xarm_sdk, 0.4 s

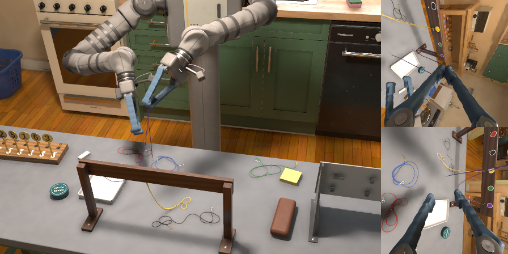R 594 -352 1004, 72 5 -70, 70 -12 71, 50. L 695 -306 1166, 50 -71 -50, 29 -41 87, 0. Camera 1907 -356 1965, -79 12 -60, 18 98 -5
right.set_servo_cartesian([594.1, -351.8, 1003.7, 134.5, -6.9, 87.1])
right.set_gripper_position(345)
left.set_servo_cartesian([694.8, -305.5, 1166.4, 119.9, 0.0, 35.1])
left.set_gripper_position(0)

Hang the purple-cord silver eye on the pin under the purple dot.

right.set_servo_cartesian([613.3, -327.2, 982.3, 143.3, -30.2, 38.3])
right.set_gripper_position(297)
left.set_servo_cartesian([695.0, -305.3, 1166.4, 119.9, 0.0, 35.1])
